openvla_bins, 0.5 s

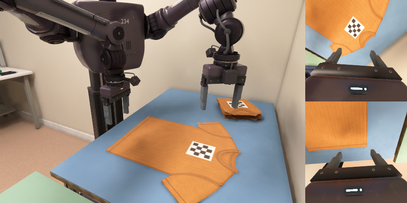R -127 51 685, 0 93 37, -47 33 -82, 90. L 203 9 566, 0 93 37, 99 -5 11, 90. Base. Camera 431, 0 -93 -37

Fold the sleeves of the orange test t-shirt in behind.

128 142 139 129 128 128 183 133 164 121 128 242 173 183 128 128 128
